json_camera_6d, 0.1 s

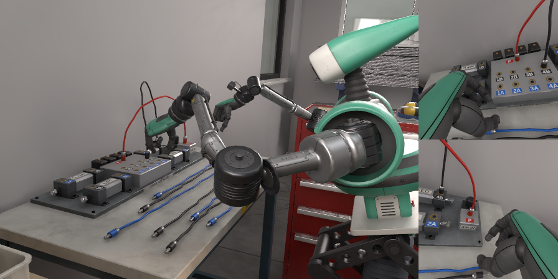R 37 -51 1511, -28 95 11, -66 -28 70, 16, tips 15 25 124, 15 68 125, 7 44 74, -10 40 66, -21 39 59. L -146 32 1116, -4 86 51, 99 8 -7, 15, tips 16 -26 124, 15 -67 125, 6 -44 74, -9 -41 66, -21 -39 60. Base. Camera 413, 5 -98 -21
{"right": {"position": [0.037, -0.051, 1.511], "rotation": [-0.696, -0.120, -0.708, -0.661, -0.277, 0.697], "gripper": 0.016, "thumb": [0.015, 0.025, 0.124], "index": [0.015, 0.068, 0.125], "middle": [0.007, 0.044, 0.074], "ring": [-0.010, 0.040, 0.066], "little": [-0.021, 0.039, 0.059]}, "left": {"position": [-0.146, 0.032, 1.116], "rotation": [0.102, -0.507, 0.856, 0.994, 0.082, -0.070], "gripper": 0.015, "thumb": [0.016, -0.026, 0.124], "index": [0.015, -0.067, 0.125], "middle": [0.006, -0.044, 0.074], "ring": [-0.009, -0.041, 0.066], "little": [-0.021, -0.039, 0.060]}, "base": [0.000, 0.000, 0.000]}

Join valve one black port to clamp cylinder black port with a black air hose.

{"right": {"position": [0.057, -0.039, 1.480], "rotation": [-0.704, 0.033, -0.710, -0.690, -0.271, 0.671], "gripper": 0.016, "thumb": [0.015, 0.025, 0.124], "index": [0.015, 0.068, 0.125], "middle": [0.007, 0.044, 0.073], "ring": [-0.010, 0.041, 0.066], "little": [-0.021, 0.039, 0.060]}, "left": {"position": [-0.136, 0.044, 1.075], "rotation": [0.115, -0.356, 0.927, 0.992, 0.085, -0.091], "gripper": 0.015, "thumb": [0.015, -0.026, 0.124], "index": [0.015, -0.068, 0.125], "middle": [0.006, -0.044, 0.074], "ring": [-0.010, -0.040, 0.065], "little": [-0.021, -0.039, 0.060]}, "base": [0.000, 0.000, 0.000]}
